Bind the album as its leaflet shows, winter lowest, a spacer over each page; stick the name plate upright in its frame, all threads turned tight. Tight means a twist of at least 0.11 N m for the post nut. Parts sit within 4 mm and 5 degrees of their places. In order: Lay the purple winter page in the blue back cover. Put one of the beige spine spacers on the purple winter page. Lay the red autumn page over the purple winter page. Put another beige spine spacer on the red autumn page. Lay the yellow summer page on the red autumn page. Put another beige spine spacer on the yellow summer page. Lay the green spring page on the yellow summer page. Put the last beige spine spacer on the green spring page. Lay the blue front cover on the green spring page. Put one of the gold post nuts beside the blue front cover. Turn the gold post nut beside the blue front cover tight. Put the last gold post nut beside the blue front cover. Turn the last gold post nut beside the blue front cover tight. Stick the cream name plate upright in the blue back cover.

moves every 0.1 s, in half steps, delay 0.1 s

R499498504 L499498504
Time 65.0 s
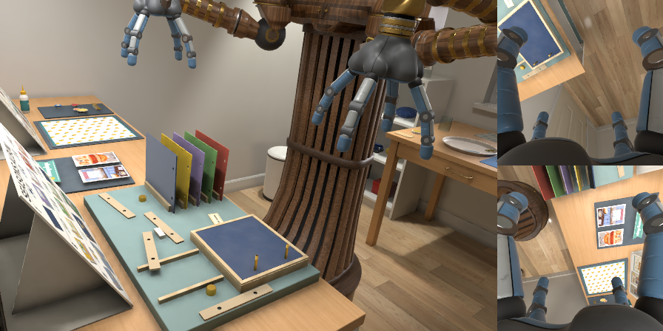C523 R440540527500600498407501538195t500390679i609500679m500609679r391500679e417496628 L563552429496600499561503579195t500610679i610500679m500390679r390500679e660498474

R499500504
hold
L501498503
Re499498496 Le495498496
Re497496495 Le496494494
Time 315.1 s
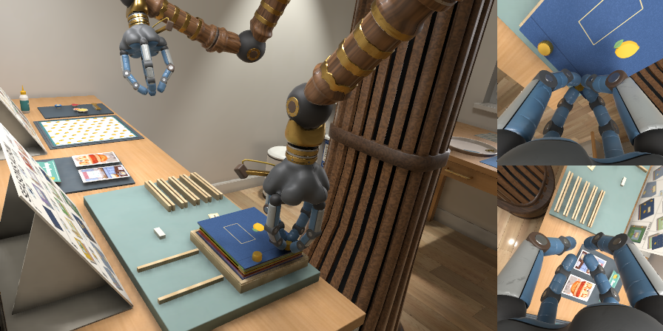C523 R436562529529587459407517469025t500477679i522500679m500522679r478500679e505534601 L531610419500600500431500573013t500515677i515504678m498482680r484505678e574457371

hold
Lt500496498i491499495m503512494r508496496
L503498497500502500500t500499499i498500499m500502499r501499499
Lt500501500i501500500m500499500r499501500
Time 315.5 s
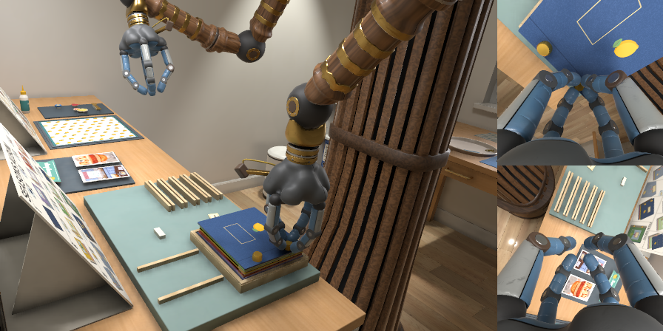C523 R436562529529586459407517469025t500477679i522500679m500522679r478500679e505533601 L532610419500600500432500573013t500515678i515503678m498482680r484504678e574457371

L503496499500492500500t500501500i501500500r499500500
L504496499500470500500t500502499i502500499m501498499r499499499e530518493
L504498501499436502500t500502499i502500499m501498499r498499499
L504500499499408502500t500507500i508499500m501493499r493498500
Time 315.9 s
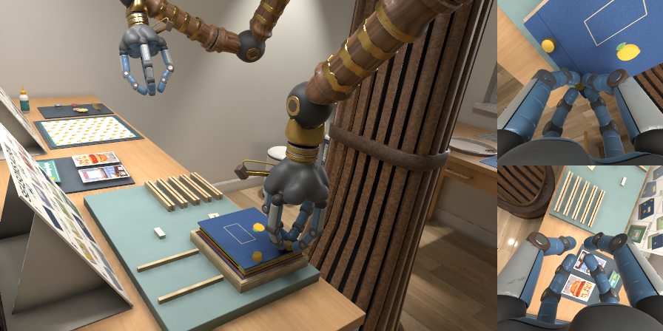C523 R436562529529586459407517469025t500477679i522500679m500522679r478500679e505533601 L532609419500600500421500561018t500518678i517504678m498480680r482505678e577458370

L504500499500398500500i508498501m501494500r493497501
L502500501500398500500t500505501i506497501m501496500r495496501
L501500503499400502500
L502500501499400502500t500501501
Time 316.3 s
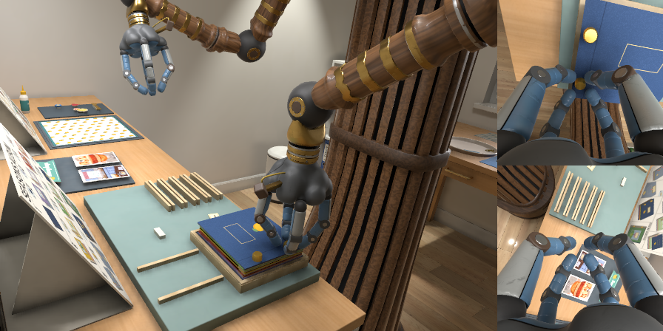C523 R436562529529587459407517469025t500477679i522500679m500522679r478500679e505533601 L532609419500600500401500489030t500524678i525501679m499474679r476501678e594471369

L502498501500398500500t500501501e572574523
L502500501498408499500t500497500i496499500m500505499r504499500
L502502501498438499500t500495500m500505500
L501504503499466502500t500495500i495500500m500505500r504500500
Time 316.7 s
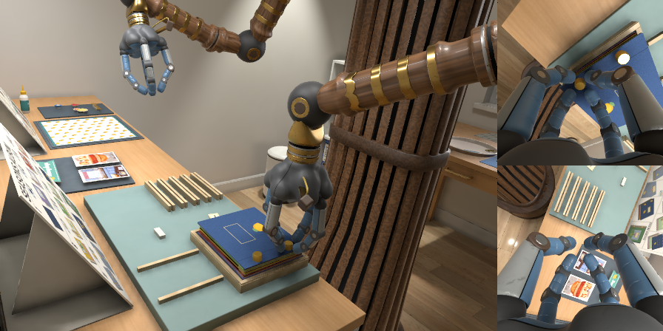C523 R436562529529587459407517469025t500477679i522500679m500522679r478500679e505533601 L532609419500600500432500427027t500523679i523500679m500476679r477500679e610486373

Lt500495500i495500500m500505500r505500500
Lt500495500i495500500m500505500r505500500
Lt500495500i495500500m500505500r505500500
L502498501500504500500t500499500i499500500m500501500r505500500
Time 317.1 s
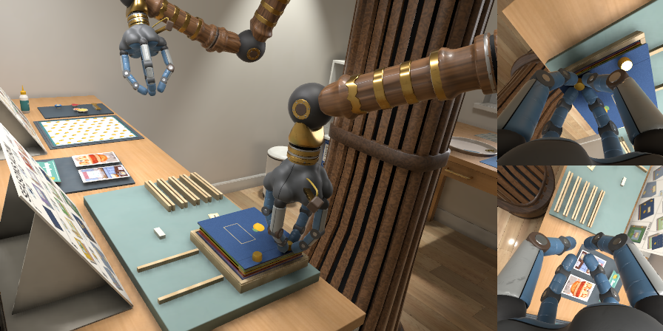C523 R436562529529587459407517469025t500477679i522500679m500522679r478500679e505533601 L532610419499600500439500421016t500517679i519500679m500481679r482500679e612490375

Lt500498499i496500498m500504498r503500499
L502500501500514500500t500492495i488500493m500512493r511500493
L504500501500542500500t500489494i484500491m500516491r515500491
L502500501498566499500
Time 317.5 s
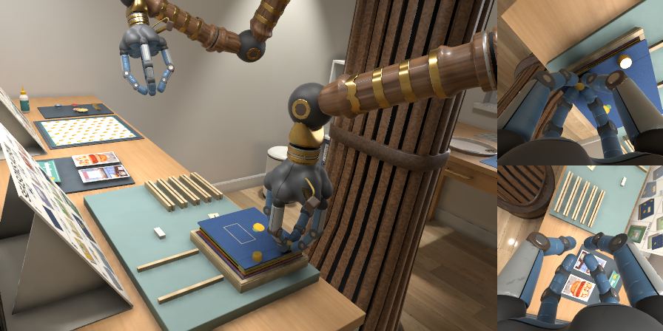C523 R436562529529587459407517469025t500477679i522500679m500522679r478500679e505533601 L532610419500600500432500427014t500516679i517500679m499483679r484501679e611488374

L502498501500574500500t500489494i484501491m502516491r516498491
L502498501500576500500i485503492m504515492r515497491
L502498501500576500500i484505491m506516491r515495491
L502498501500576500500t500488493i483506490m508518490r517493490
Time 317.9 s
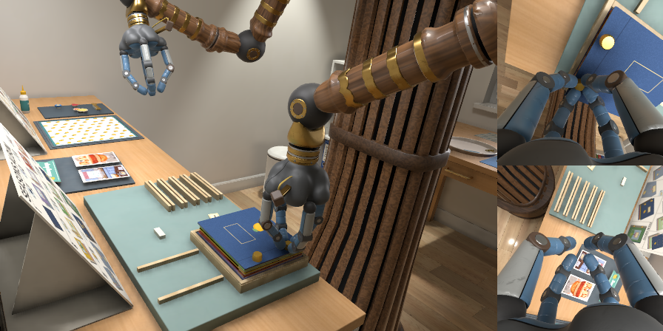C523 R436562529529587459407517469025t500477679i522500679m500522679r478500679e505533601 L532610419500600500405499468012t500516679i516497678m496483678r484504678e600478370

L502498501500574500500t500489494i484507491m508516491r514492492e445454495
L503498499501574498500t500488493i482509490m508517490r516492491
L503498499501576498500t500486492i480510488m509519489r517491490
L503498499500576500500i480511487m509518489
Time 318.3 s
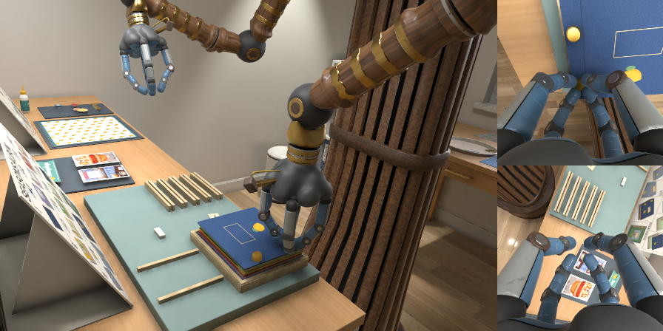C523 R436562529529587459407517469025t500477679i522500679m500522679r478500679e505533601 L532610419500600500405500532012t500516679i517496679m496484678r485501678e588467369

L503498499500574500500m510518489
L502498501500562500500r518496489
L502498501500534500500i479504488r517499490e473482506
L503498499i480498488m510518489r517500490
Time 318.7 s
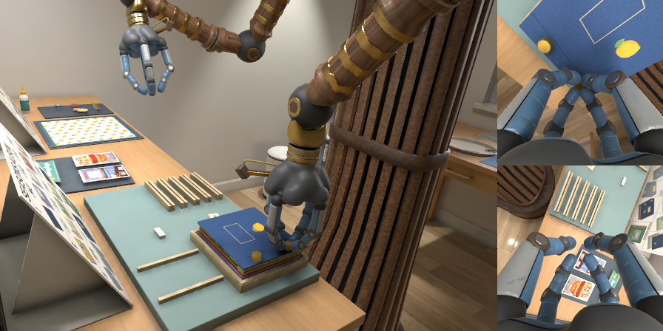C523 R436562529529587459407517469025t500477679i522500679m500522679r478500679e505533601 L532610420500600500432500573012t500515678i516508678m497484678r486497677e575458371

Li482491490m509519488r515501491
Li484487491m509520488
L502498494500500500500t500492496i490493495m504512494r509501495
L502496494500502500500t500499499i498499499m501502499r501500499
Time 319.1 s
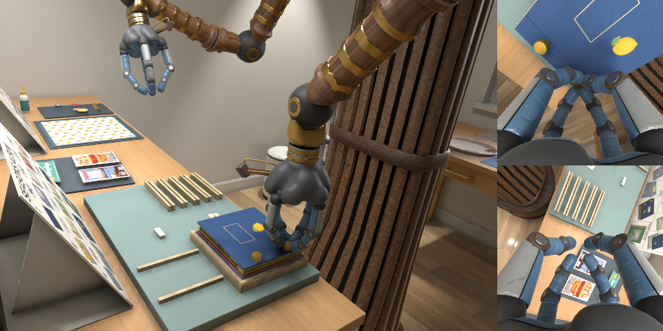C523 R436562529529587459407517469025t500477679i522500679m500522679r478500679e505534601 L532610420500600500433500574011t500514678i514510677m498483679r487498677e574458371

L502496494500500500500t500501500i500501500m500499500r499500500
L501496496500490500500t500501500i501500500m501499500r499499500
L501496496500468500500t500501499i502499499m501498499r499499499
L503496499500432500500t500502499i503499499m501498499r499500499e558542489
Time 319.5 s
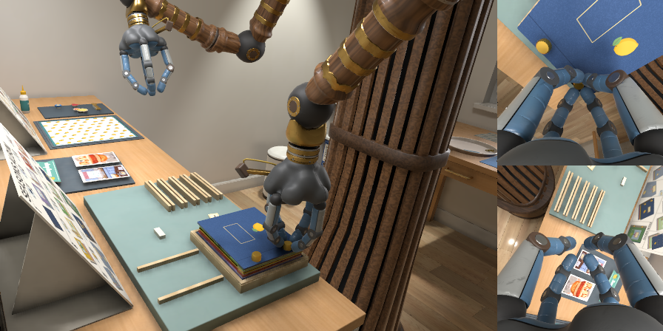C523 R436562529529586459407517469025t500477679i522500679m500522679r478500679e505534601 L532609419500600500430500571016t500517679i516511677m498481679r484498678e575457371

L503498499499402502500t500508499i507496500m501493499r493501499
L503500499499392502500t500509500i507493502m501494501r491502501
L502500501500392500500t500506500i506492502
L502500501498392499500t500502501i504494502m501498501
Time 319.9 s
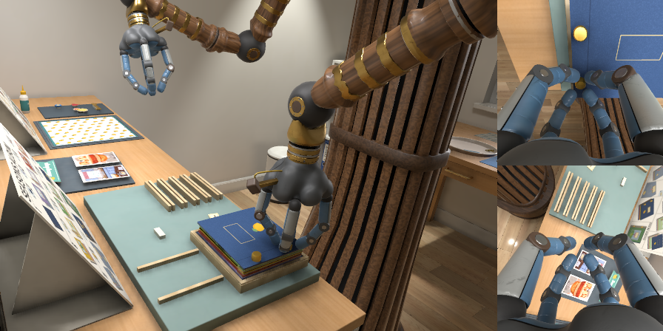C523 R436562529529586459407517469025t500477679i522500679m500522679r478500679e505533601 L532609419500600500401500517027t500524678i521507677m499477678r479498677e591468368

L502500501498392499500i502496501r499501501
L501500503499392502500e577578527
L501500503499392502500
L502500501497394501500
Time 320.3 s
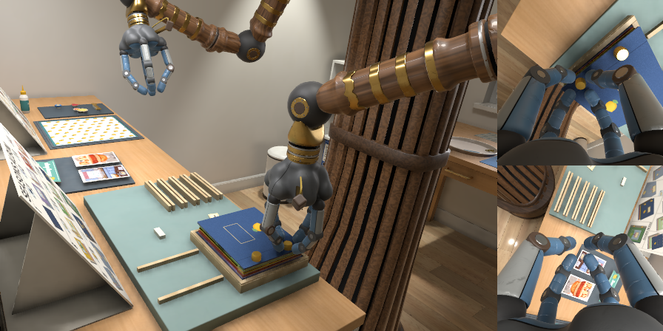C523 R436562529529586459407517469025t500477679i522500679m500522679r478500679e505533601 L532609419500600501428500430031t500526679i525501679m500475679r475500679e608484372

L502500501498394499500
L499500502500392500500
L499500502500392500500e553580563
L502500501498394499500
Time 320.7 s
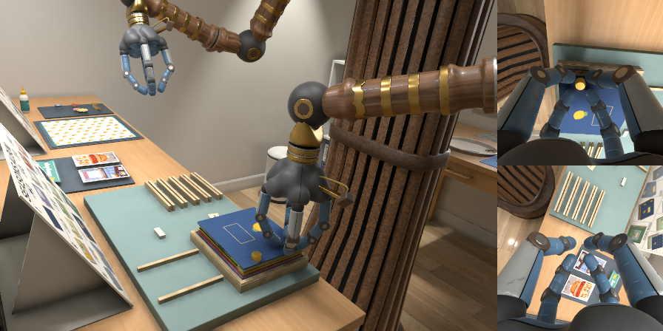C523 R436562529529587459407517469025t500477679i522500679m500522679r478500679e505533601 L532609419500600501503501400031t500526679i525501679m500475679r475500679e622501382

L504500501498394499500
L501500503497392501500
L501500503498404499500t500495500i496499500m500505500r504500500
L501502503498434499500r505500500e513546559
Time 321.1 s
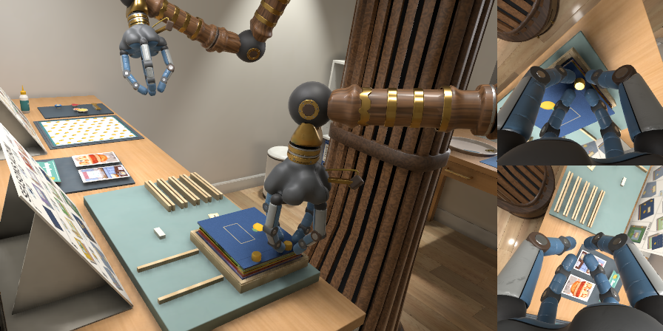C523 R436562529529587459407517469025t500477679i522500679m500522679r478500679e505533601 L532609419500600500569501427031t500526679i525501679m500475679r475500679e632517398

L502504501498464499500t500495500i495500500m500506500r505500500
L502502501t500495500i495500500m500506500r505500500
Lt500495500i495500500m500506500r505500500
L502498501500504500500t500495500i495500500m500506500r505500500
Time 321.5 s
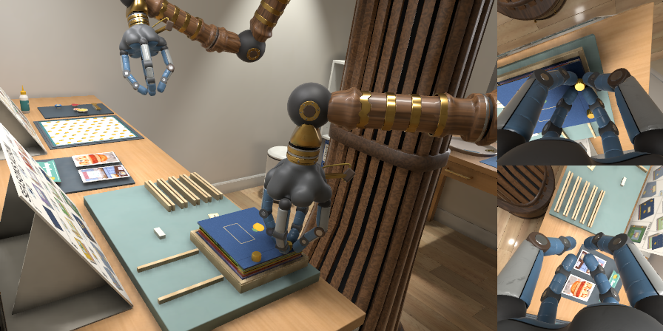C523 R436562529529587459407517469025t500477679i522500679m500522679r478500679e505533601 L532610419500600500589500454018t500519679i519500679m500481680r481500679e634523407

L502500501500522500500i497500500m500501499r506500500
L502500501499564502500t500496498i494500497m500507496r506500497
L504500501500600500500t500492495i488500493m501513492r511500493
L502500501500612500500t500488492i483501489m502519489r517498488
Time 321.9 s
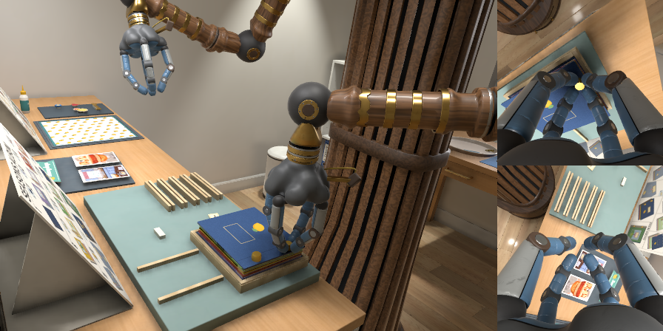C523 R436562529529587459407517469025t500477679i522500679m500522679r478500679e505533601 L532609419500600499569500427015t500517679i517499679m498482680r483501680e633519401

L502500501500614500500t500489493e453426424
L502498501502614501500t500490494i484505491m506518490r515494491
L504498501503614499500i485507491m509517491r514491492
L504498501500614500500i484510491m510516491r512491493
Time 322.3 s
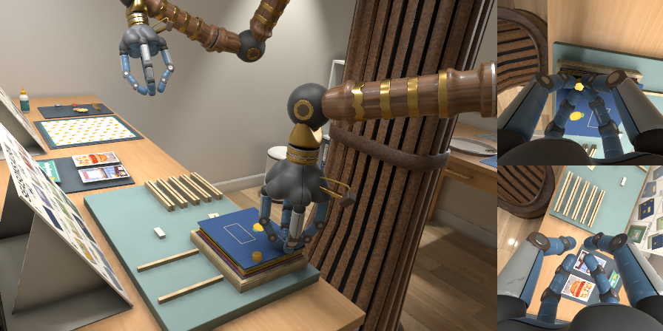C523 R436562529529587459407517469025t500477679i522500679m500522679r478500679e505533601 L532610419500600500489500401011t500516678i517494678m494485678r486505677e623503383

L504498499500614500500i484513491m512514492r512490493
L504496499500614500500e429422460
L504498495500614500500i483515491m511513493r512496494
L501498496503614499500t500487493i484510490m507513493r511502494
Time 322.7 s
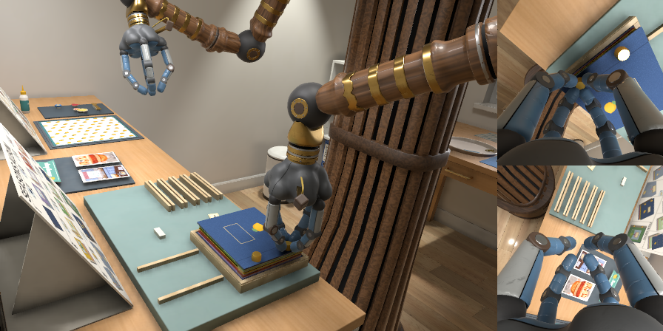C523 R436562529529587459407517469025t500477679i522500679m500522679r478500679e505533601 L532610420500600499424499436013t500518679i517497678m499485678r486496677e608485373

L500498500501614498500i486503492m500512494r512508494
L501498504500614500500t500487493i491496495m493509496r514512492
L503498505502614501500i493493497m491507496r516512491e416434500
L503500503501612498500m490508495r518510490
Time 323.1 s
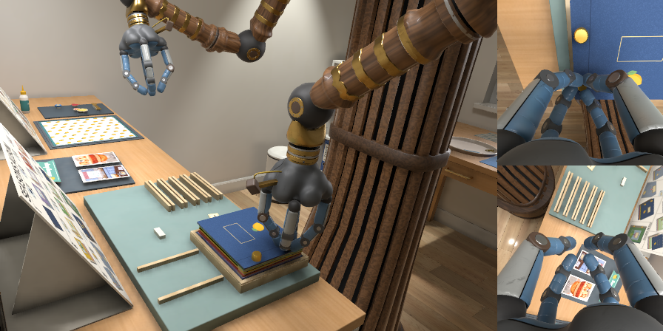C523 R436562529529587459407517469025t500477679i522500679m500522679r478500679e505533601 L532610419500600499401500517008t500517679i512506676m508488677r482494679e589468369

L503500503501594498500
L503502503503552499500
Li491501495m494512493
L506502502
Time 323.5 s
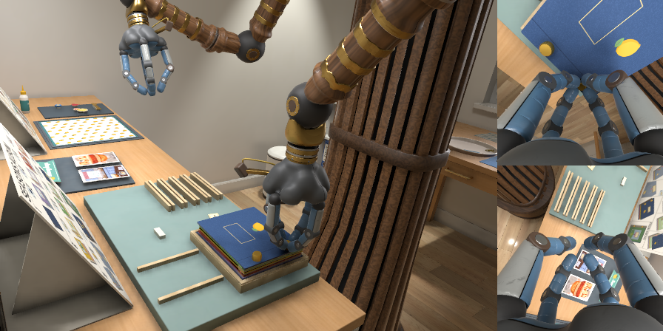C523 R436562529529587459407517469025t500477679i522500679m500522679r478500679e505534601 L531609419500600499433500574012t500517679i513500677m502485678r481501680e574457371

L506502502500498500500
Li492502496m494512494r520502489
hold
Lt500492496i495501498m496507497r513501494
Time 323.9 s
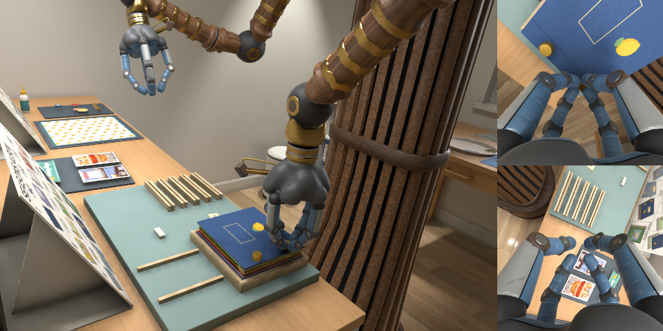C523 R436562529529587459407517469025t500477679i522500679m500522679r478500679e505534601 L531609419500600500433500574012t500517679i513501677m501485678r481501680e574456371

L506502502500500500500t500499499i499500499m500502499r502500499
L506500502t500501500i501500500m500500499r499500500
L506500502500490500500t500501500i501500500m500499500r499500500
L503500503502468501500t500501499i502500499m500498499r498500499
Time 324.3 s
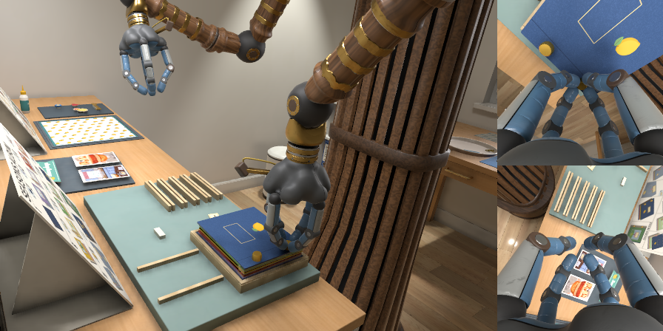C523 R436562529529587459407517469025t500477679i522500679m500522679r478500679e505534601 L531609419500600499433500574015t500519679i515500677m502484678r479501680e574456371

L503498503502434501500t500502499i502500499m500497499r498500499e558544489
L504500501500406500500t500506499i508500500m499492499r494500499
L504500499500396500500t500506500i510500501m498491500r496499499
L503500499499396502500i508500502m498494501r497499500
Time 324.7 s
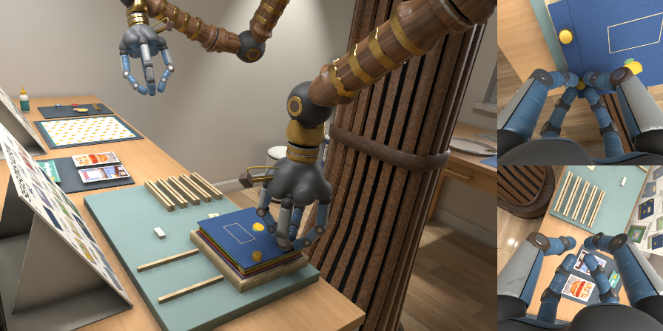C523 R436562529529586459407517469025t500477679i522500679m500522679r478500679e505534601 L532609419500600500404500529024t500523678i519500677m502479677r476501679e585464369

L502500501497398501500
L502500501500398500500
L502500501500396500500e574574524
L502500501500408500500t500496501i497500501m500503501r505500500
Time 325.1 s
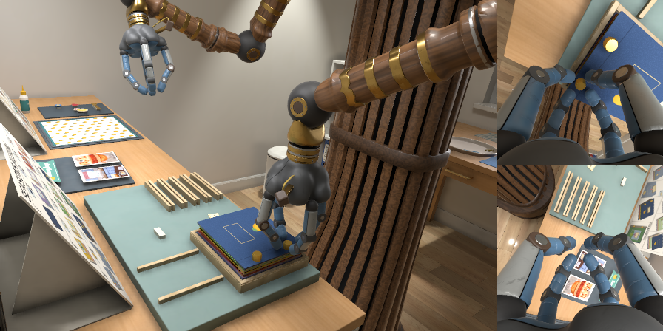C523 R436562529529587459407517469025t500477679i522500679m500522679r478500679e505534601 L532609419500600500412500452031t500525678i525500678m500475678r474500679e602479370

L502502501497438501500t500496500i496500500m500504500
L502504501497466501500t500495500i495500500m500505500r506500499
Lt500494500i494500500m500506500r506500500
Lr506500500
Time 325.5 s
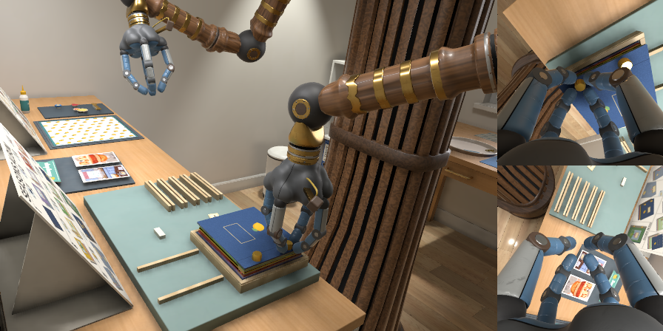C523 R436562529529587459407517469025t500477679i522500679m500522679r478500679e505533601 L532610419500600500440500420022t500521679i521500679m500479679r479500679e612489374

Lt500495500i495500500m500505500r505500500
L502500501500502500500t500494499i494500499m500500499r500500499
L502500501500504500500t500499500i494500500
L502500501500516500500t500496498i494499497m500508496r509500496
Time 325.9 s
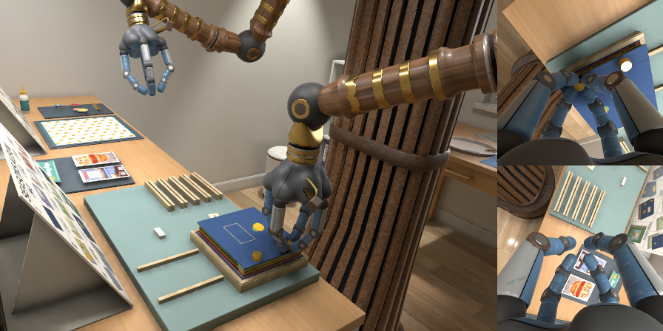C523 R436562529529587459407517469025t500477679i522500679m500522679r478500679e505533601 L532610419500600500439500421016t500516680i517500680m500480680r481500680e612489375

L503500503500542500500t500492495i488500493m500516493r517500493
L501498503500566500500t500489494i486500491m500518492r519499491
L502498501500574500500t500488493i484500490m500518491r520497489
L502498501500576500500t500487492i482502488m501519489r521495488
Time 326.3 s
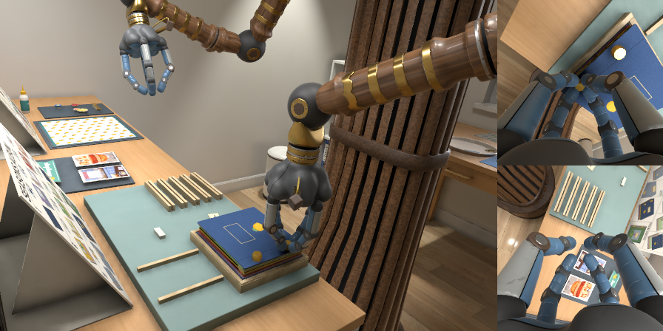C523 R436562529529587459407517469025t500477679i522500679m500522679r478500679e505533601 L532610419500600500415500448013t500515679i516499679m498482679r483503680e606483372

L504498501500576500500t500489493i484504490m504518490r519494489
L504498501500574500500t500488493i482505489m505520489r520492489e446456493
L504498501500574500500t500489494i485506491m507518490r517490490
L504498501501576498500t500490494m508516491r515488491
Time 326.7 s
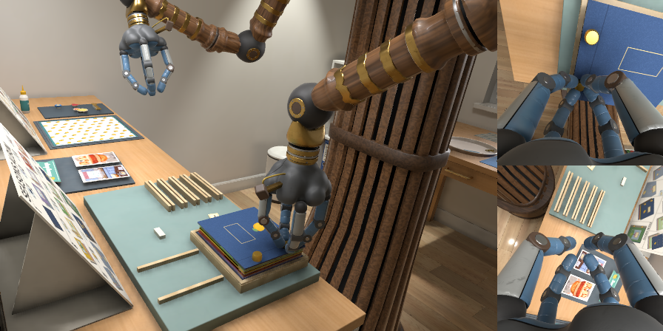C523 R436562529529587459407517469025t500477679i522500679m500522679r478500679e505533601 L531610419499600500400499503012t500515678i515497678m495483679r485506679e595473369

L504498501501576498500t500489493i482506489m510518489r516487490
L503498499500574500500t499487492i479506487m511520488r518488489
L503498497500574500500i477501486m512521487r518491489
L502498492500564500500t499489494i478494487m513521487r517495490
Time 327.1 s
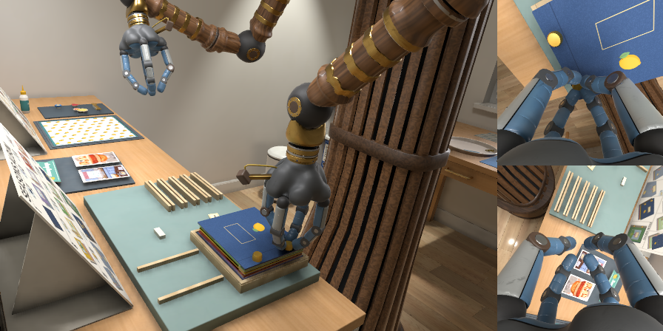C523 R436562529529587459407517469025t500477679i522500679m500522679r478500679e505533601 L532610420500600500418500557010t500513677i515508678m495483679r488498677e581462369

L501498490498534499500t499491495i482488489m512521487r513500492
Lt500491495i482488489r511501493
L500500487i481487489m513521487r510502494
Li481486489m514521487r510502494
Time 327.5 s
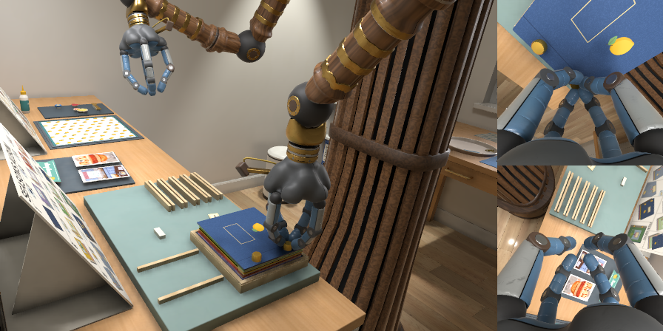C523 R436562529529586459407517469025t500477679i522500679m500522679r478500679e505533601 L532609421500600500433500574007t500510676i514509677m496483679r490497676e574457371

Lt500495497i488491494m508513493r506501497
L500500487497502501500t500499499i498499499m501502499r501500499
L502500488497500501500t500501500i501500500m500499500r500499500e504504499
L501498490500490500500t500501500i502500500m501498500r499499500e511508497
L501498492500468500500t500501499i502499499r499499499
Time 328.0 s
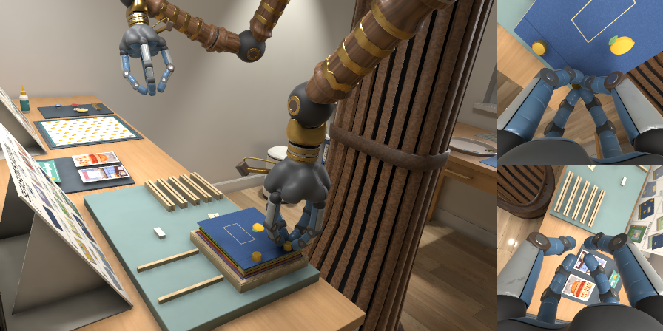C523 R436562529529586459407517469025t500477679i522500679m500522679r478500679e505533601 L532609420500600500433500575010t500513677i515510678m494482679r488499677e574457371

L501500492498432499500t500501499i502499499m501498500r499499499
L502500494498404499500t500508500i507496500m502493500r492500499
L503500497499392502500t500511501i506494501m503493500r489501500
L504500499499390502500t500512502i506493502m503496500r488502501e590574502
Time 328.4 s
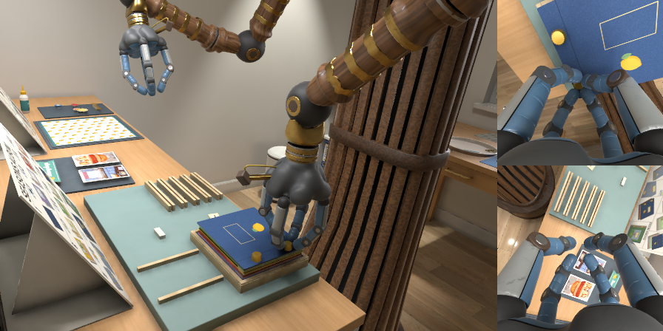C523 R436562529529586459407517469025t500477679i522500679m500522679r478500679e505533601 L531609419501600500407501538017t500516677i519509677m496479679r484498677e584464369

L504500501499392502500t500506502i503495501m503498500r494501502
L502500501498406499500t500501501i502496501m502500500
L500502500498434499500r501501501
L499504502499464502500t500496500i496499500m500505500r503501500
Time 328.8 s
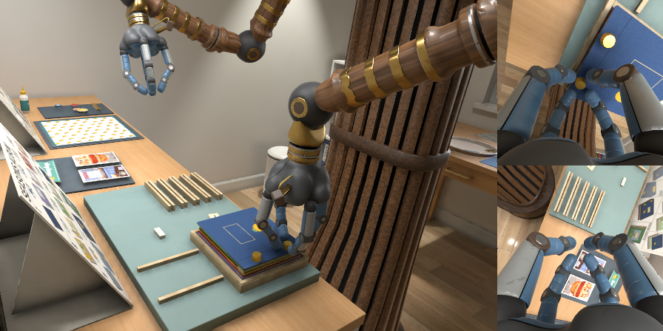C523 R436562529529587459407517469025t500477679i522500679m500522679r478500679e505534601 L532609419500600500408500461032t500527679i525501679m500475679r474499679e602479370

L499502502499486502500t500495500m500505500r505501500
Lt500495500i495500500m500505500r505500500
Lt500495500i495500500m500505500r505500500
Lt500495500i495500500m500505500r505500500
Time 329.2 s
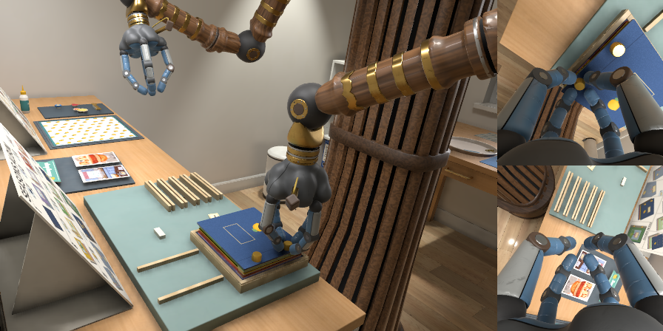C523 R436562529529587459407517469025t500477679i522500679m500522679r478500679e505533601 L531610419500600500416500446023t500522679i521500679m500479679r478500679e605483371

Lt500495500i495500500m500506500r505500500
Lt500495500i499500500m500506500r505500500
Lt500500499m500501499r506500499
Lt500496498i494500497m500505497r504500498
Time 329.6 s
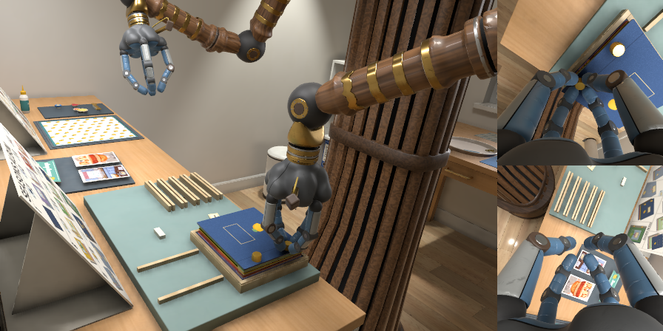C523 R436562529529587459407517469025t500477679i522500679m500522679r478500679e505534601 L532609419500600500416500446015t500518680i518500680m500483680r482500680e605482371

Lt500492495i487500493m500512493r510500494
Lt500489495i484500492m500515492r512500493
Lr512500493
hold
Lm501515492
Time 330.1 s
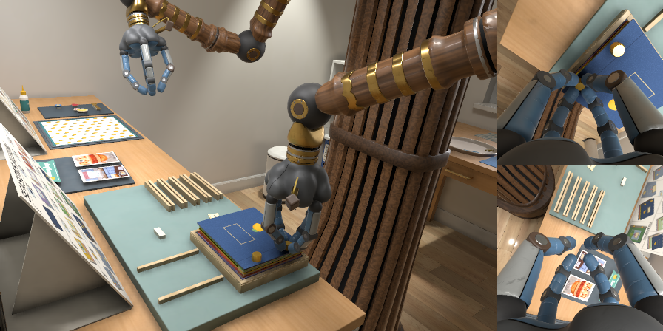C523 R436562529529587459407517469025t500477679i522500679m500522679r478500679e505534601 L532610419500600500416500446013t500517679i517500679m499483679r484500679e605483371

L504498501500502500500r513500493
Lt500490494i485500492
L502500501500502500500m501516491r513499492
L502500501500504500500t500489494r514499492
L502498501500514500500i484501491
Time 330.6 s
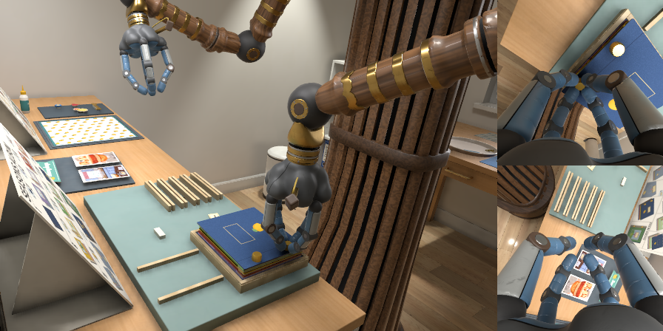C523 R436562529529587459407517469025t500477679i522500679m500522679r478500679e505534601 L532610419500600500415500447013t500517679i517500679m499484679r484501679e605482371

L502498501500540500500
L502500501500564500500m502517491
L502498501500572500500i483502490m503517490r515498491
L502498501500572500500t500487493i481503489m505519489r517497490e449458494
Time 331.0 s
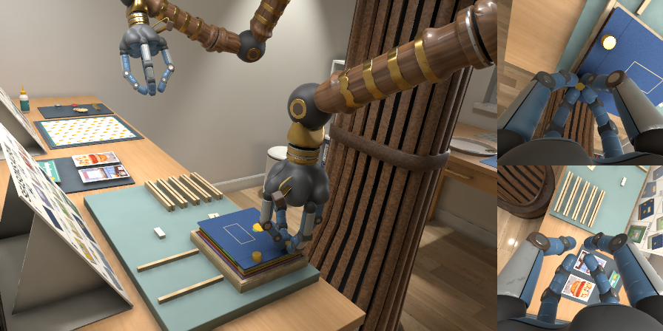C523 R436562529529587459407517469025t500477679i522500679m500522679r478500679e505534601 L532610419500600500404500473013t500516679i517499679m497484679r484502678e599477370

L502498501500572500500t500489494i485505492m506516491r514495492
L502498501500572500500i485507491m508516491r513493492
L502498501500572500500t500488493i483510490m509517490r514491492
L503498499500572500500i482512490m511517490r515493492
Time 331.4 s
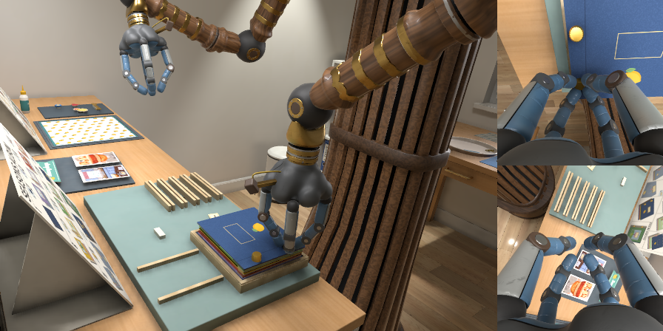C523 R436562529529587459407517469025t500477679i522500679m500522679r478500679e505533601 L532610419500600500404500527012t500516679i517495679m495485679r485503678e588467369

L501498498500572500500t500487493i481512489
L500498500500560500500r514498492
L499500502500532500500
Lt500486492i483504490m501517490r516502490
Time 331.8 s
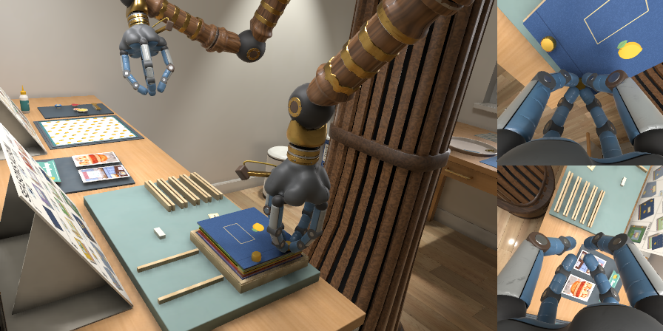C523 R436562529529587459407517469025t500477679i522500679m500522679r478500679e505533601 L532610419499600499430500571013t500517679i516501679m503485679r484497678e576458370

L504498501i484497491m498517490r516503490
Li485493492m497518490r516504491
Li485492492r516505491
Li485494492m497517490r515504491
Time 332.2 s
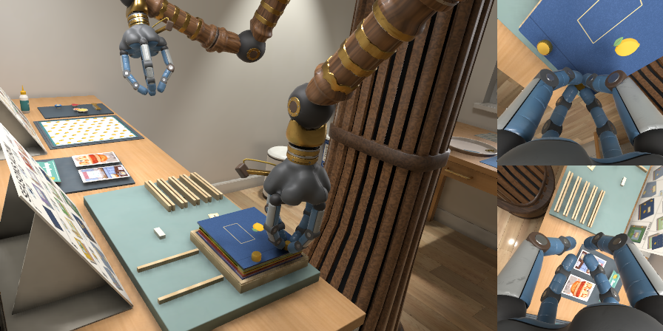C523 R436562529529587459407517469025t500477679i522500679m500522679r478500679e505533601 L532610419500600500433500574012t500516679i515507678m504484679r484497678e574457371

L502498501500502500500t500494497i493496497m499509496r508502496
L502498501500504500500t500501500i500501500m501500500r500499500
L502496501500498500500i501500500m500499500r499500500
L502496501500488500500t500502499i502500499m500499499r499500499
L502496501500460500500t500502499i502500499m500498499r498500499
